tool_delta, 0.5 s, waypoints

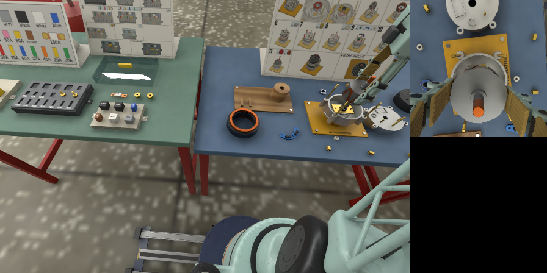R 561 470 492, 1 100 1, -33 1 -94, 86. Base. Camera 1443, 0 85 53, 100 0 0

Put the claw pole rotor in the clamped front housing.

R500500506500500500489 B500500500
